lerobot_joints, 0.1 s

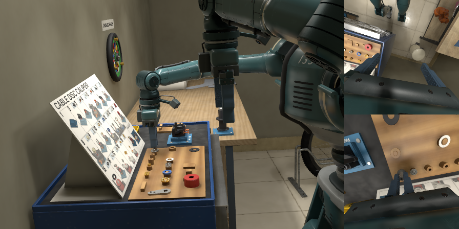R joints 82 52 -84 90 85 -90 42, 503 -297 39, 0 0 -100, 8 100 0, 12. L joints 132 51 -98 120 -55 98 -110, 326 183 263, 0 0 -100, 0 100 0, 110. Torso joints 465. Base. Camera 419 953 466, 1 -97 -26, -100 1 -8
{"right_j1.pos": 81.6, "right_j2.pos": 52.4, "right_j3.pos": -84.0, "right_j4.pos": 90.0, "right_j5.pos": 85.0, "right_j6.pos": -89.5, "right_j7.pos": 41.7, "right_grip.pos": 11, "left_j1.pos": 131.5, "left_j2.pos": 50.6, "left_j3.pos": -97.8, "left_j4.pos": 120.3, "left_j5.pos": -55.1, "left_j6.pos": 98.0, "left_j7.pos": -109.7, "left_grip.pos": 100, "t1.pos": 464.9, "forward.pos": 0.0, "left.pos": 0.0, "turn_left.pos": 0.0}

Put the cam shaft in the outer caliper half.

{"right_j1.pos": 83.7, "right_j2.pos": 52.4, "right_j3.pos": -82.7, "right_j4.pos": 90.2, "right_j5.pos": 86.2, "right_j6.pos": -92.4, "right_j7.pos": 41.9, "right_grip.pos": 0, "left_j1.pos": 131.5, "left_j2.pos": 50.7, "left_j3.pos": -97.8, "left_j4.pos": 120.3, "left_j5.pos": -55.1, "left_j6.pos": 98.0, "left_j7.pos": -109.7, "left_grip.pos": 100, "t1.pos": 464.9, "forward.pos": 0.0, "left.pos": 0.0, "turn_left.pos": 0.0}
